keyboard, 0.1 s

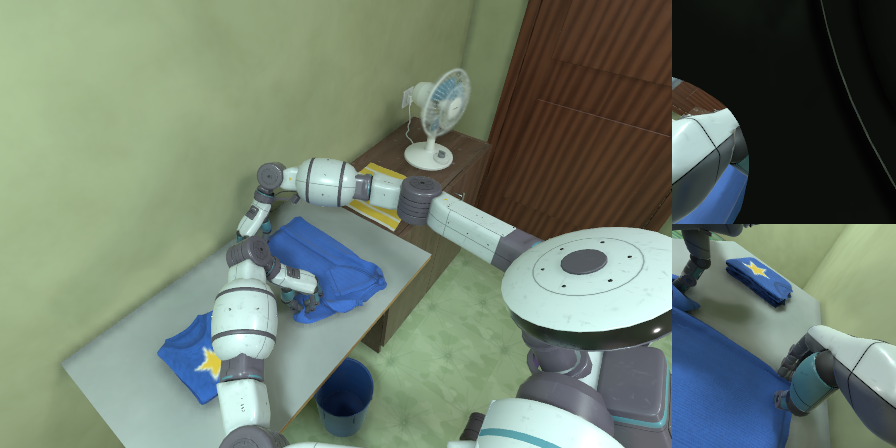R -258 948 888, 0 100 0, -67 0 -74, 25, tips 21 34 153, 30 80 155, 6 79 155. L -100 951 665, 0 100 0, -98 0 -20, 0, tips 23 -51 149, 30 -72 152, 6 -73 151. Camera 970, 0 69 73, 100 0 0

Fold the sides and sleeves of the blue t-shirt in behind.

R> d1 w1 x9 thumb 0 2 0 index 0 -1 0 middle 0 -2 0 L> f1 x1 thumb 0 -1 0
